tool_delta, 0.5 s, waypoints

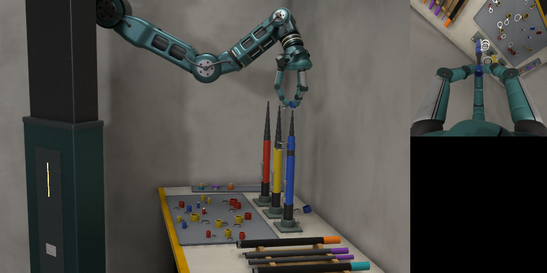R 260 157 1526, 0 100 0, -41 0 91, 14, tips 0 -15 152, 14 8 152, -13 7 151. Base. Camera 548, 0 17 99, 100 -1 0

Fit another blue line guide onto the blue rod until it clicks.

R500500540500500500487t500502499i498498499m503498499 B500500500
